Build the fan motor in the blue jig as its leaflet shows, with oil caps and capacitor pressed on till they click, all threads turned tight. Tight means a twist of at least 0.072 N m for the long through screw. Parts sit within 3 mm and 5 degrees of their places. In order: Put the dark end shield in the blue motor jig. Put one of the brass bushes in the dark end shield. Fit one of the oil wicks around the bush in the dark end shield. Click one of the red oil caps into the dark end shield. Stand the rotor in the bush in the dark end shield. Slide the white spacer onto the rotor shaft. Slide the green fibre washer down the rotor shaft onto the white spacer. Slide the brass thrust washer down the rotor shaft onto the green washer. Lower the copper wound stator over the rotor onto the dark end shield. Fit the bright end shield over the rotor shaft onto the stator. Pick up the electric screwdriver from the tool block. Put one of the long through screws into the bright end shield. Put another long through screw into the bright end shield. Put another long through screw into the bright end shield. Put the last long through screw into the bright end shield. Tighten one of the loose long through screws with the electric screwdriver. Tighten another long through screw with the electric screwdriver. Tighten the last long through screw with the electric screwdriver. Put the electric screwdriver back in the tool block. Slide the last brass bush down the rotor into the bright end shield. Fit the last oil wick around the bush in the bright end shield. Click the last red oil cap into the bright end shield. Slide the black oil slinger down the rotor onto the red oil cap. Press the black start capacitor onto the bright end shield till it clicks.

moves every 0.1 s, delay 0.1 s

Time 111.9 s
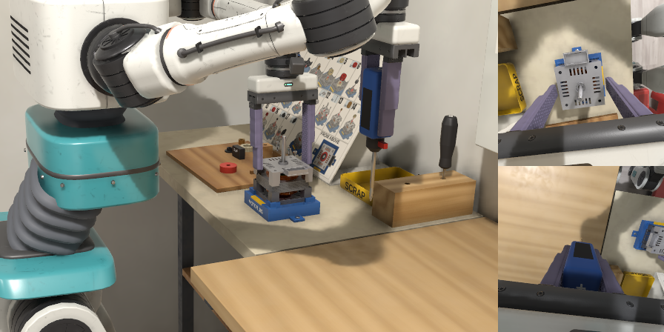C518 R553585557500600500459500591042e527530488 L519621618503600493409500459093e471548682

hold
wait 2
L500489501
L500478503
L500477518
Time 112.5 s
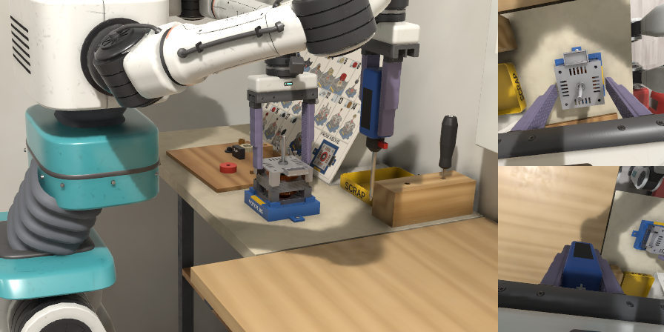C518 R554585557500600500459500591042e527530488 L519619619503600493409500459094e471547682

L500483536501500501460
L499495547502499501460
L499506552502499501460
L499511554502500501460
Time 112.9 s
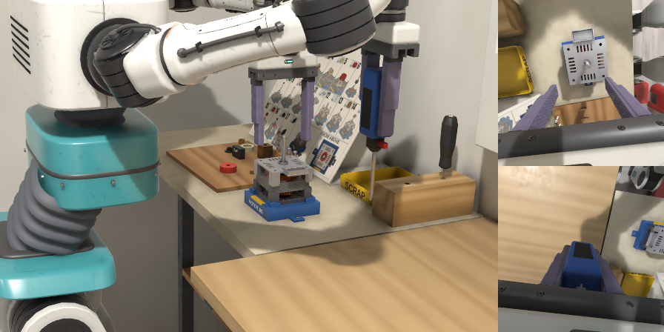C518 R553585557500600500459500591042e527530488 L520612632503600494409500459081e464545689

L499511555502500501461
L498511555502499501500e479503515
L499510555503499501500e480502513
L500510555e482503511
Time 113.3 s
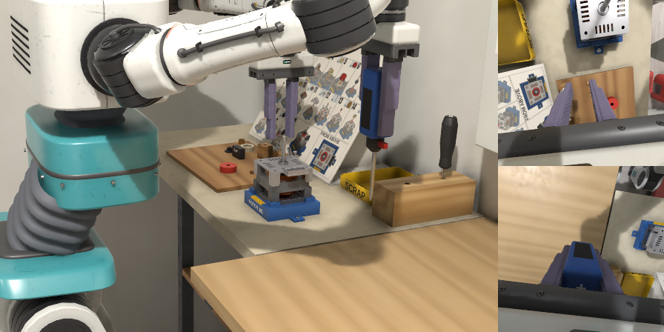C518 R553585557500600500459500591042e527530488 L519617656501600496409499458022e454547697

L499510552502500501500
L499508541
L499505529502499500500
L499503515
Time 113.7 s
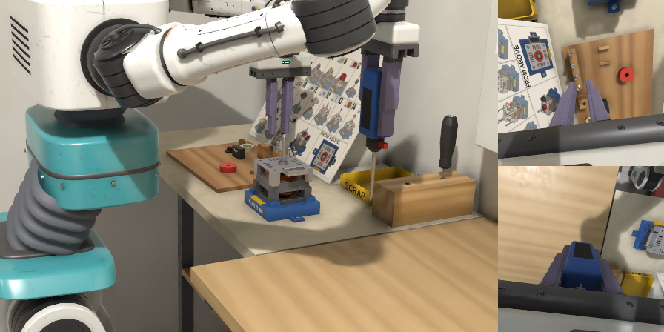C518 R553585557500600500459500591042e527530488 L519621678500600498409499458021e447549701

L500501504501500500500
hold
hold
L500507500
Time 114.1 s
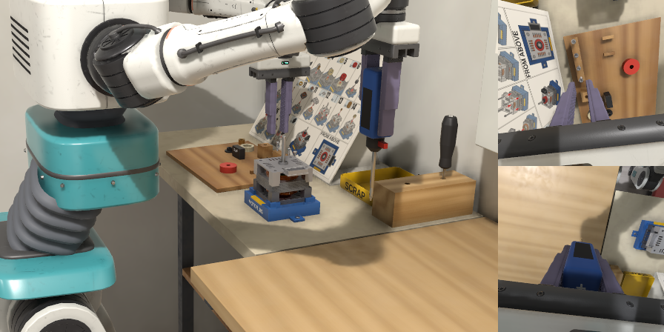C518 R553585557500600500459500591042e527530488 L519622682500600500409500458021e447550701

L499514499
L499515499
L500511499
L500506500
